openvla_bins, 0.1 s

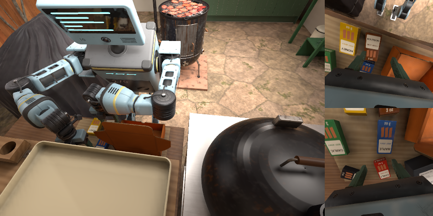R -367 193 746, 13 69 72, 99 -13 -6, 71. L -282 67 856, 6 61 79, 100 2 -9, 71. Base. Camera 1642, -5 -62 -78

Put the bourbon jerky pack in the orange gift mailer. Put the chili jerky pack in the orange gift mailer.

131 146 126 125 124 127 165 122 134 135 127 127 127 165 128 128 128
